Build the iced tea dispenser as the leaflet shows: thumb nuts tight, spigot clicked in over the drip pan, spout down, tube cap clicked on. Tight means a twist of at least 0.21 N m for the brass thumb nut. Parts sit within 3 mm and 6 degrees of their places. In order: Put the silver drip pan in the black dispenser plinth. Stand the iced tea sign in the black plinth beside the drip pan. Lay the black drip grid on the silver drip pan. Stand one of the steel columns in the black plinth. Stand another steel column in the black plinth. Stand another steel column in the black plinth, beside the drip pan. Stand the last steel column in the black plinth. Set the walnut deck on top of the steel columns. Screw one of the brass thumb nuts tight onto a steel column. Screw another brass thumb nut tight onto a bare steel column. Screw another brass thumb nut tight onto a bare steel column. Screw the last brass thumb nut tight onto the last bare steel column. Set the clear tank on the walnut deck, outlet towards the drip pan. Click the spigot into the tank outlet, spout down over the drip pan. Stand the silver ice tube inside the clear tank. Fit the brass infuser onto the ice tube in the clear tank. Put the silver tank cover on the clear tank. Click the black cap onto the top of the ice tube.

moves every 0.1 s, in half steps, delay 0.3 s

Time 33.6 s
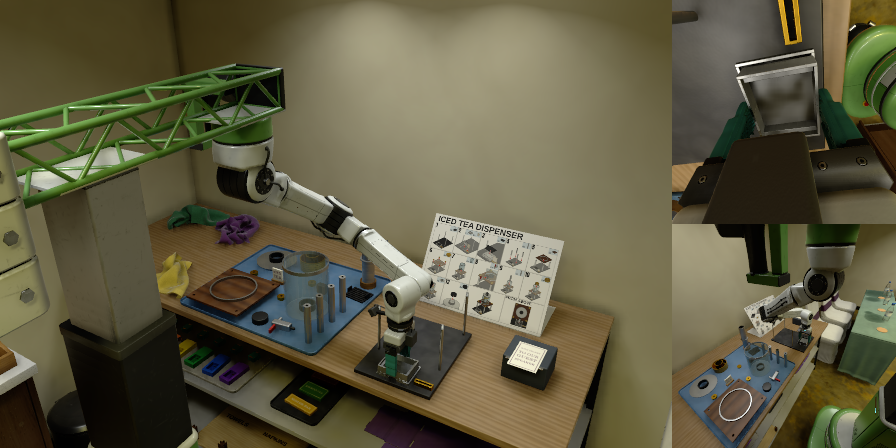C525 R537766572500600503447502415074e494680636

R506506503
R505504505
R503504506
R501504506
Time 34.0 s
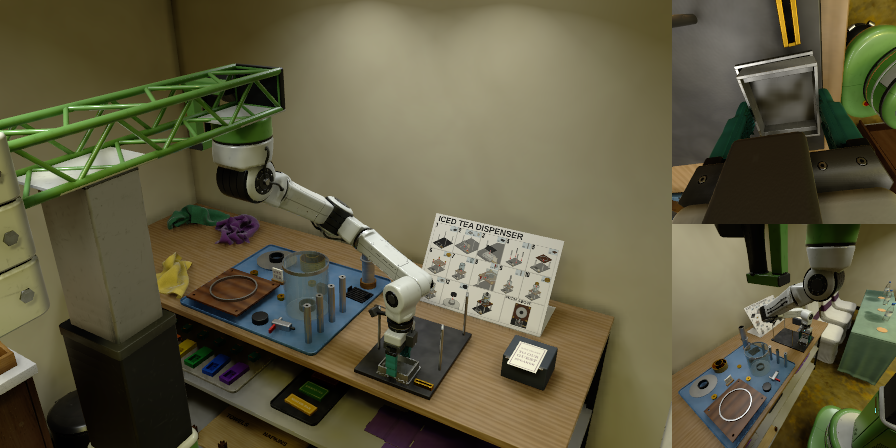C525 R537766571500600502447502415074e494680635

R497504506
R496504503
R494504499
R497504496
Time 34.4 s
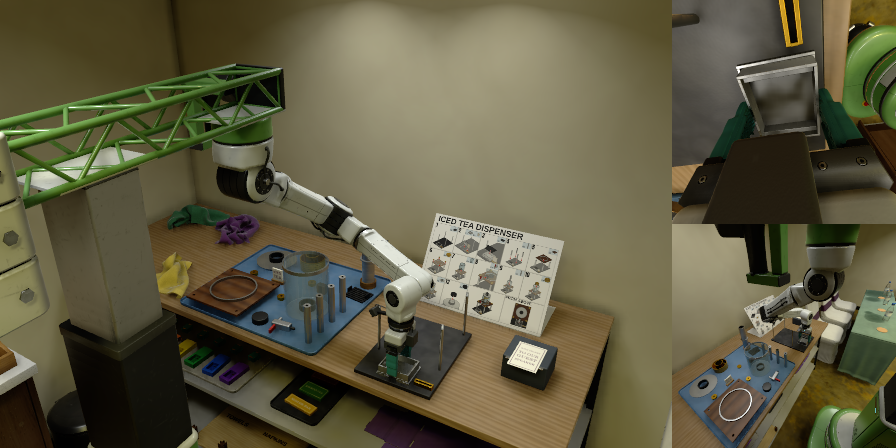C525 R538766572500600502447501415074e494680636

R497506494
R501506494
R503506494
R502506498
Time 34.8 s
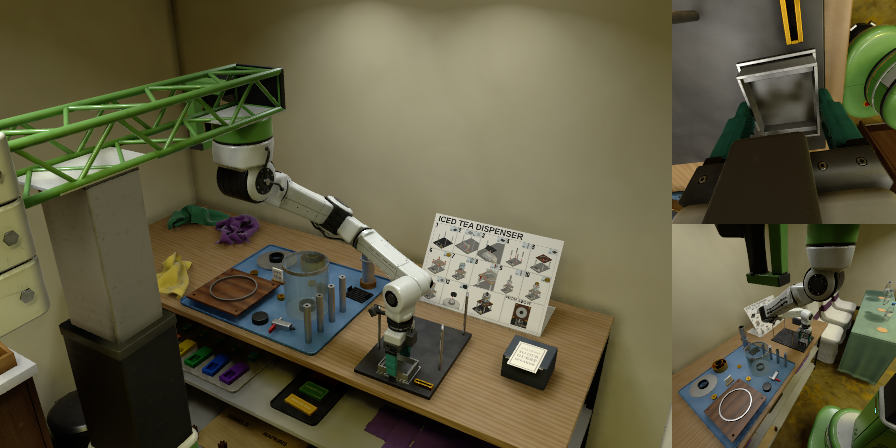C525 R537766572500600503447502415074e494680636

R500506502
R500504504
hold
hold
R500510502
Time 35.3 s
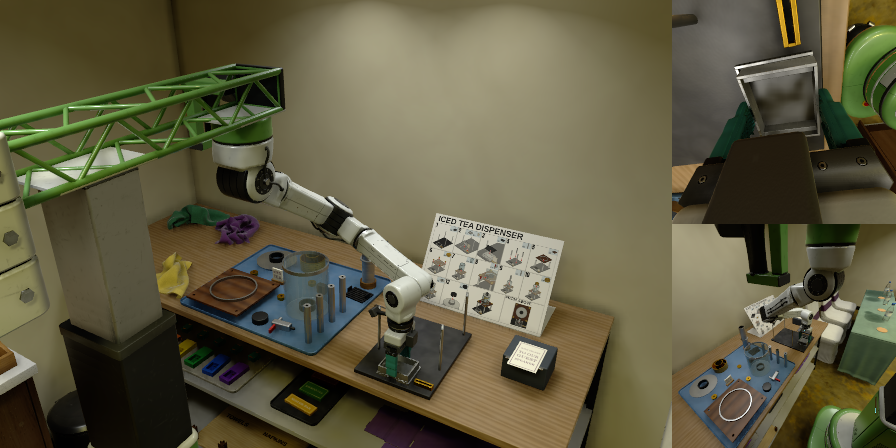C525 R537766571500600502447502415074e494681635

R500514502
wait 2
R500506502
R500500504
R502496504
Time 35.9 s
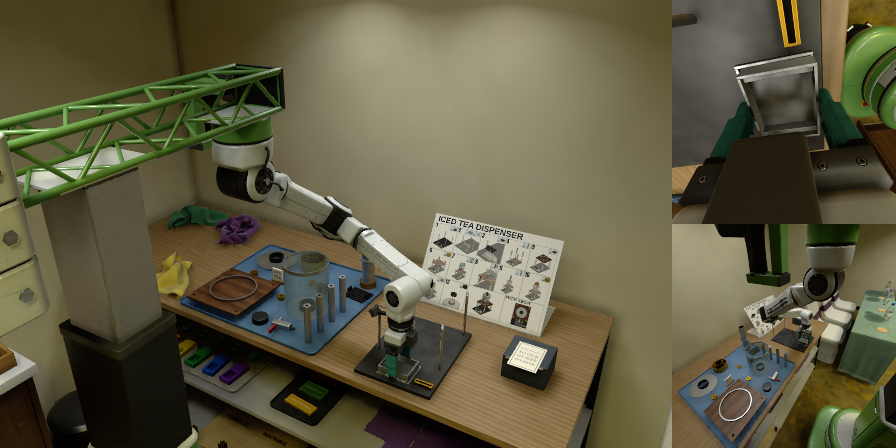C525 R537766571499600501447501415074e494681636

R502492504
hold
R500494500
hold
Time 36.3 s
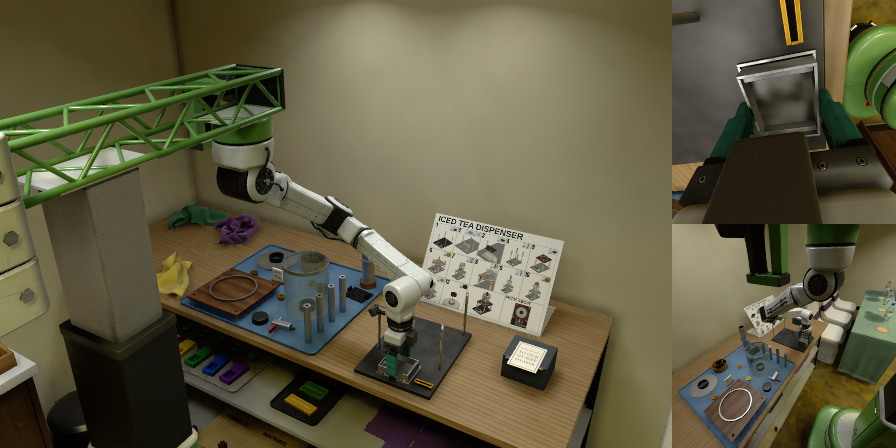C525 R537766572500600503447503415074e494681636

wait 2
R500500502
R500502502
R500510500
R500516500
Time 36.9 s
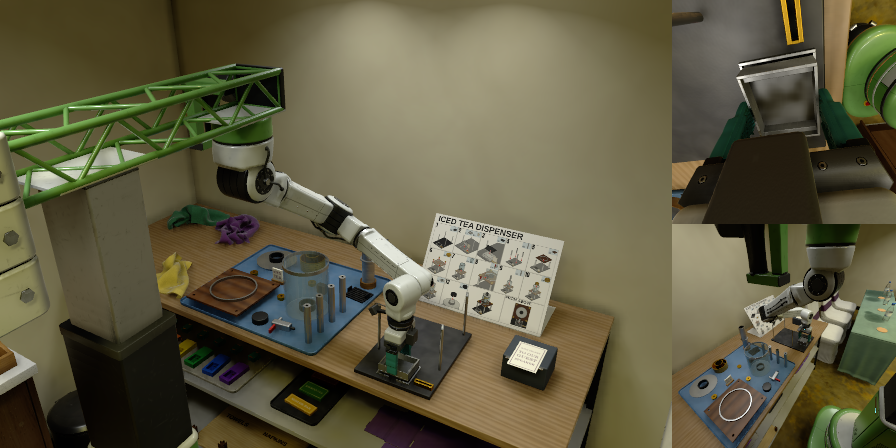C525 R538765572500600503447503415074e494680636

R500514500
R500506500e506498499
hold
hold
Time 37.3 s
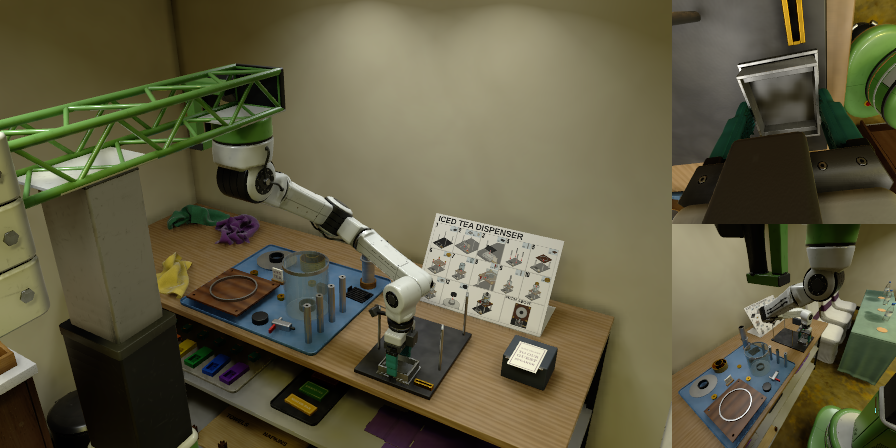C525 R538767572500600503447503415074e494681635

hold
R500502500500500500513
hold
hold
hold
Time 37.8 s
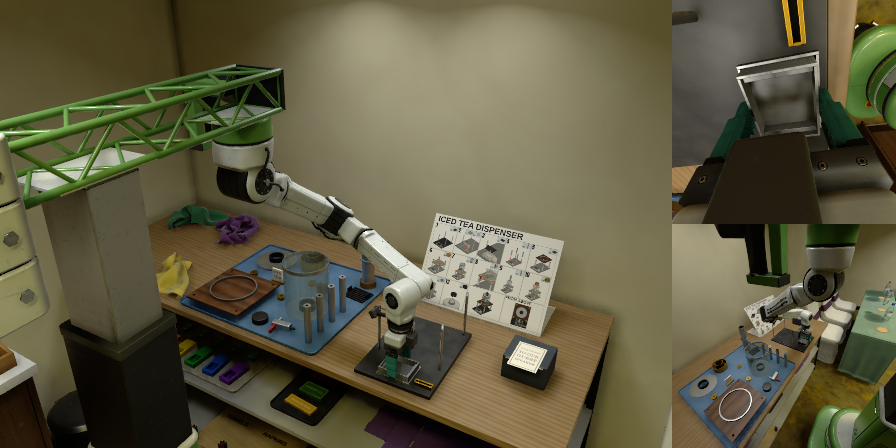C525 R538768572500600503447503415074e494681635

hold
hold
hold
hold
R500476500
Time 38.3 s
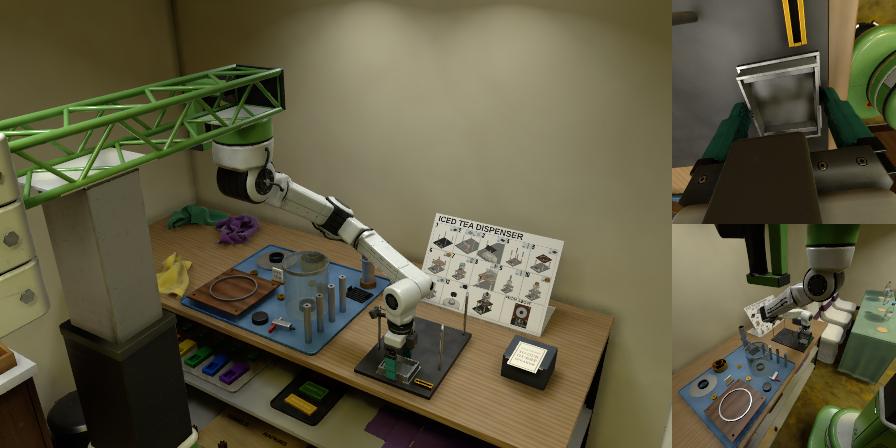C525 R538768573500600503447503415087e494681635

R500448500500498500470
R500416500500490500500
R498398500500482500500e507462523
R495386505500478500500e505458527
R490386515500474502500e498458532
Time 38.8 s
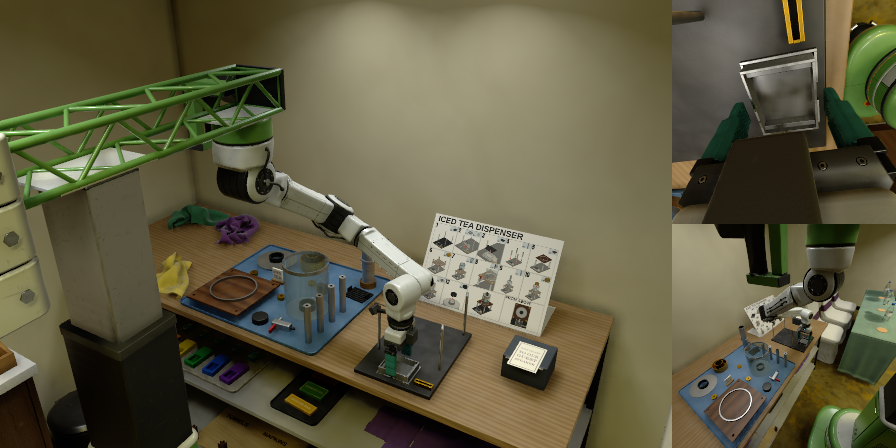C525 R538761573501600503448503415087e494677638

R476394531500472502500e479462542
R464406548500470502500e459464551
R452428567500470500500e434470562
R442450582500470500500e414476564
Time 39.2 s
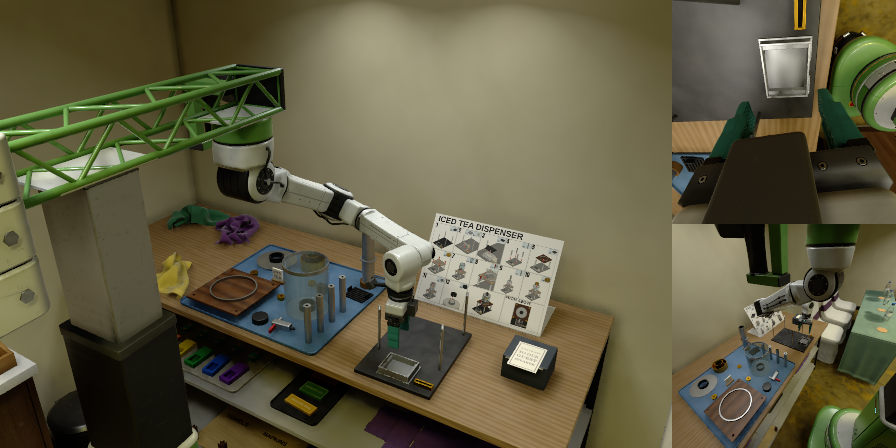C525 R536738575500600503463503407065e493669645

R433472590500474502500e392484563
R432488594500476502500e380484556
R432498594500476502500e375482547
R432498594500476500500e368478538
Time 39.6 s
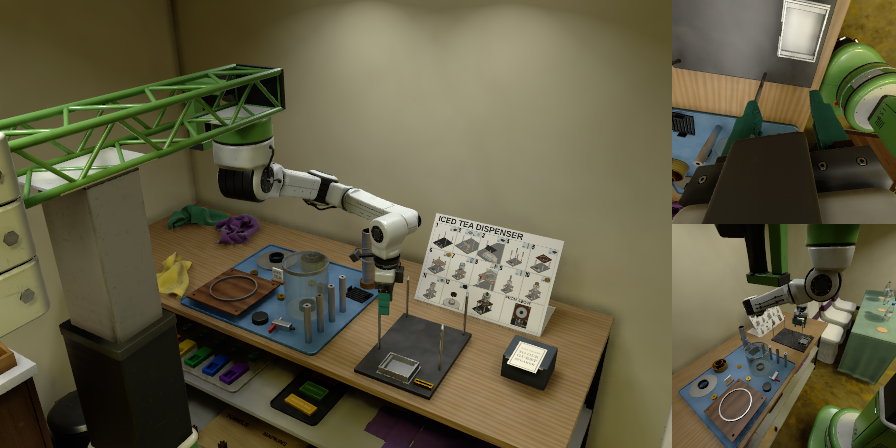C525 R527725587500600502481502402057e482665654

R430500594500478500500e366476528
R430500594500478500500e365474518
R432500594500478500500e368472506
R432498594500478500500e371470496
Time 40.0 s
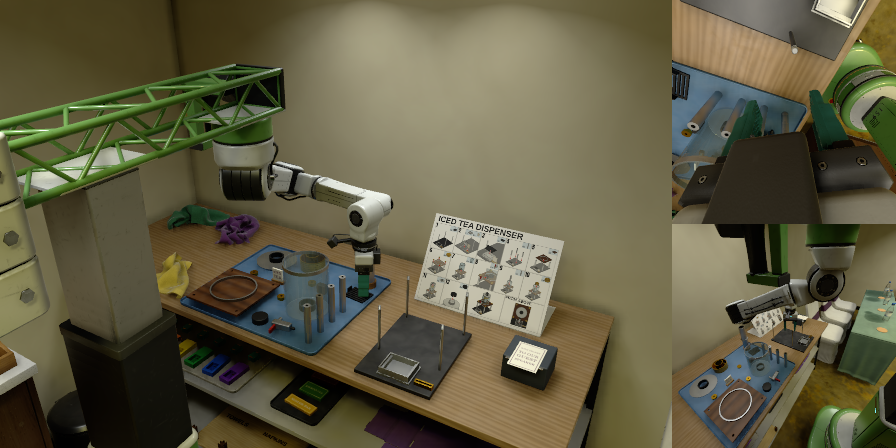C525 R513724606499600502498502400057e456661664

R432500594500478502500e378468489
R432500594500478500500e386468480
R432500594500478500500
R432498594500478500500
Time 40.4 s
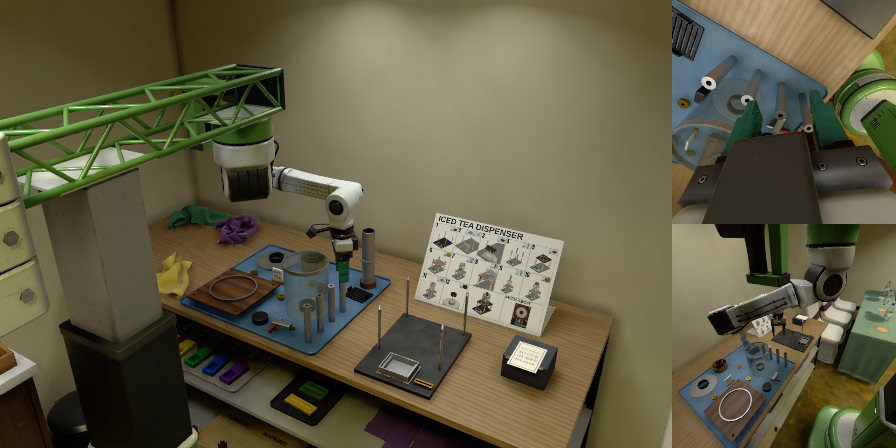C525 R498724626499600501514502401057e427655666

R432500594500478500500
R432500594500476500500
R432500594500476500500e435476468
R432498594500478500500
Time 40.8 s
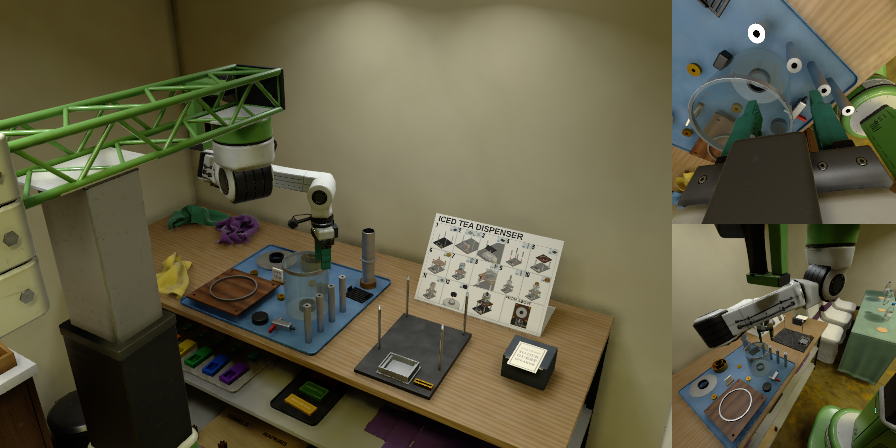C525 R482724648499600501532501405057e400648658

R432498594500478500500
R432500594500478500500
R432504594502478500500
R434512593502476500500e478500483
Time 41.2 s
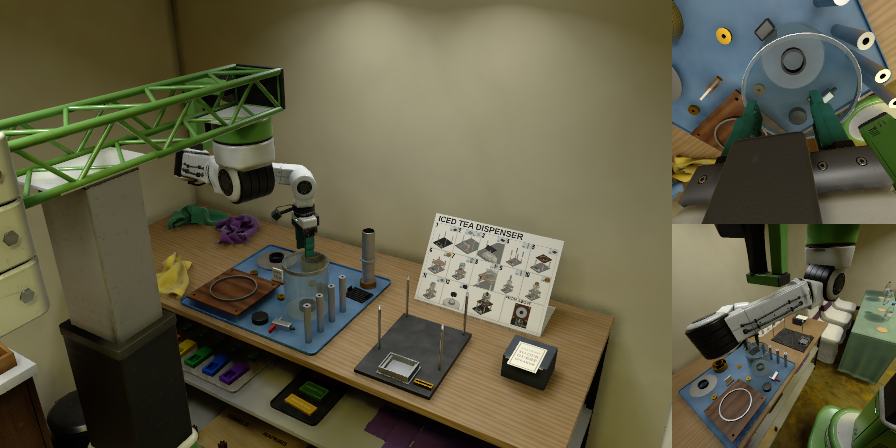C525 R469724665499600500545501411057e391645653

R437530589500472500500e493514491
R442550582500470500500e501526494
R454576565500470498500e509542495
R466592548502472500500
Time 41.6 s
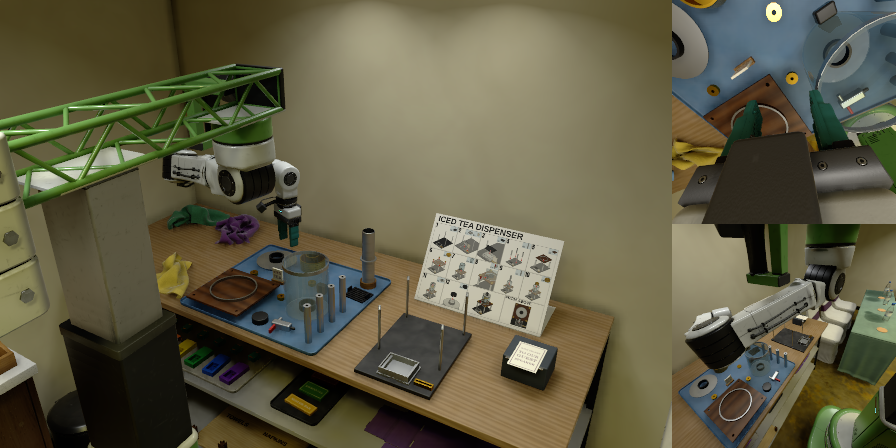C525 R455725684499600500559501419057e384644648

R480600528502474500500
R492596513502478500500
R498572502502484500500
R500544498500492500500
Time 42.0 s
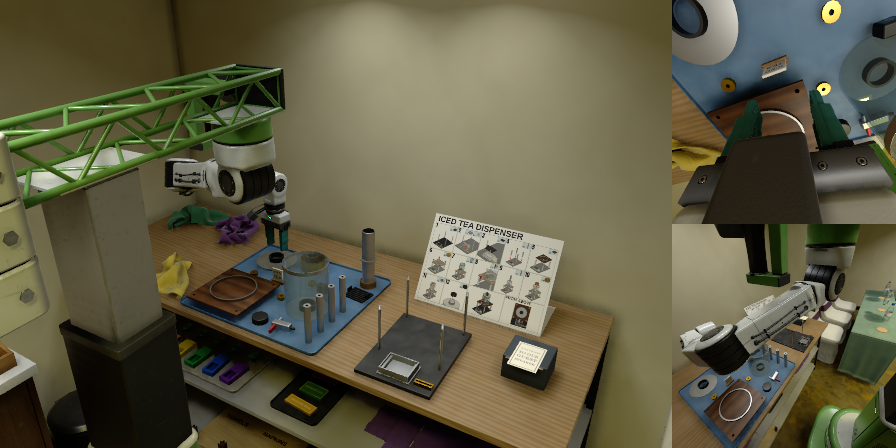C525 R444739698500600499575500434057e386652648

R500522500500496500500
R502514500
hold
hold
